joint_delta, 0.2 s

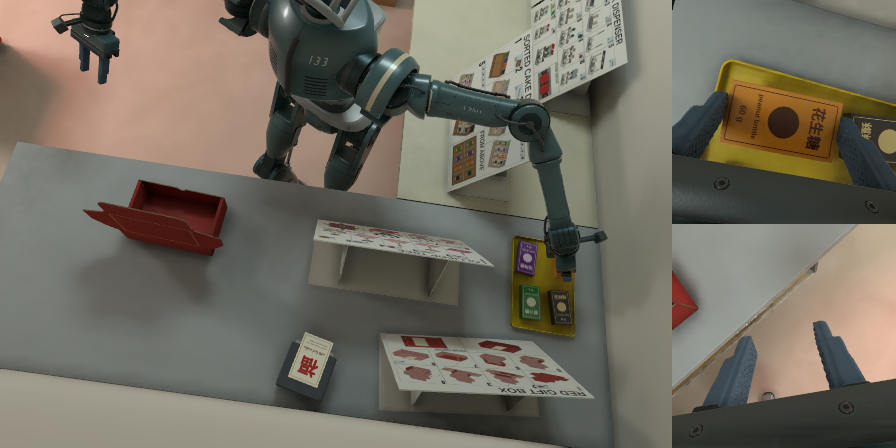R joints 95 97 -83 122 -97 74 26, 408 -432 246, 50 0 -87, 0 -100 1, 50. L joints 65 115 -114 64 -92 44 80, -21 841 66, -26 42 -87, 86 51 -1, 94. Torso joints 453. Base. Camera 725 473 1313, -33 -15 -93, -60 80 8

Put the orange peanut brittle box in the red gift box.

R500500500500501500499500 L443566620576473556487486 B500500500
